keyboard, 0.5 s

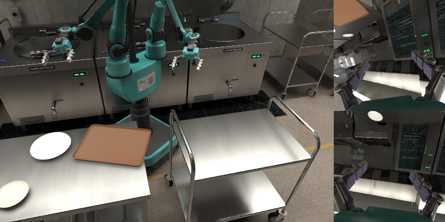R -555 545 1107, 5 23 -97, 99 -13 2, 116. L 94 590 1120, -27 26 -93, 96 -4 -29, 116. Camera 1699, 0 61 79, 100 0 0

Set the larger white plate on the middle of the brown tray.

R> a1 f45 L> f44 w1
